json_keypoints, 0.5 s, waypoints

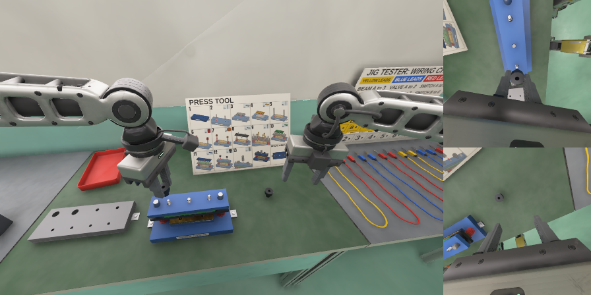R 371 -247 158, 0 0 -100, -24 -97 0, 68. L 364 108 176, 0 0 -100, -95 33 0, 26. Base. Camera 126 -9 477, 78 -8 -62, -10 -99 0
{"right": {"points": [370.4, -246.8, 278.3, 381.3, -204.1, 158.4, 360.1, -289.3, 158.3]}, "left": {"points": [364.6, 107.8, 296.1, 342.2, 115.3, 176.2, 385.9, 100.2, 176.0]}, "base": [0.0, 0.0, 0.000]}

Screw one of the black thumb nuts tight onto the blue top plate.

{"right": {"points": [370.3, -245.9, 278.9, 381.2, -203.1, 159.0, 360.0, -288.2, 158.8]}, "left": {"points": [364.4, 108.0, 282.1, 354.6, 111.0, 162.1, 373.5, 104.5, 162.1]}, "base": [-0.2, 0.0, 0.000]}
